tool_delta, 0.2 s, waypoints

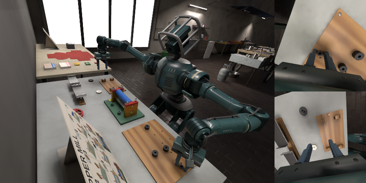R -243 363 1010, 0 100 1, 83 0 55, 55. L 241 508 326, 1 100 0, -80 1 59, 28. Base. Camera 522, 5 48 88, 99 -11 0

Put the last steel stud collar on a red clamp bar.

L500500500499501500496 B500500500
